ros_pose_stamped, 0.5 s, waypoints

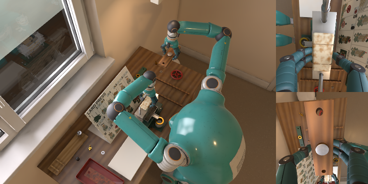R 409 -380 333, 0 0 -100, -100 0 0, 50, tips 0 -33 145, 12 34 146, -12 34 146. L 381 -72 206, -2 8 -100, 100 1 -2, 50, tips 0 35 145, 12 -32 146, -12 -32 147. Base. Camera -7 602 1511, 31 -45 -84, -84 -55 -1
right_pose: {position: {x: 0.4088, y: -0.3803, z: 0.3327}, orientation: {x: 0.706, y: -0.709, z: 0.000, w: 0.002}}
right_gripper: {position: 0.0499}
right_thumb: {thumb_x: 0.0000, thumb_y: -0.0333, thumb_z: 0.1450}
right_index: {index_x: 0.0115, index_y: 0.0336, index_z: 0.1465}
right_middle: {middle_x: -0.0115, middle_y: 0.0339, middle_z: 0.1464}
left_pose: {position: {x: 0.3809, y: -0.0718, z: 0.2057}, orientation: {x: -0.703, y: -0.710, z: -0.024, w: 0.035}}
left_gripper: {position: 0.0499}
left_thumb: {thumb_x: 0.0000, thumb_y: 0.0346, thumb_z: 0.1453}
left_index: {index_x: 0.0115, index_y: -0.0324, index_z: 0.1464}
left_middle: {middle_x: -0.0115, middle_y: -0.0324, middle_z: 0.1465}
base: {forward: 0.0000, left: 0.0000, turn_left: 0.000}

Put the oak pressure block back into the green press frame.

right_pose: {position: {x: 0.4083, y: -0.3772, z: 0.3335}, orientation: {x: 0.706, y: -0.709, z: 0.000, w: 0.002}}
right_gripper: {position: 0.0354}
right_thumb: {thumb_x: 0.0000, thumb_y: -0.0091, thumb_z: 0.1376}
right_index: {index_x: 0.0115, index_y: 0.0138, index_z: 0.1416}
right_middle: {middle_x: -0.0115, middle_y: 0.0142, middle_z: 0.1416}
left_pose: {position: {x: 0.3812, y: -0.0715, z: 0.2636}, orientation: {x: -0.703, y: -0.710, z: -0.024, w: 0.036}}
left_gripper: {position: 0.0605}
left_thumb: {thumb_x: 0.0000, thumb_y: 0.0403, thumb_z: 0.1453}
left_index: {index_x: 0.0115, index_y: -0.0382, index_z: 0.1464}
left_middle: {middle_x: -0.0115, middle_y: -0.0381, middle_z: 0.1465}
base: {forward: -0.0001, left: 0.0001, turn_left: 0.000}
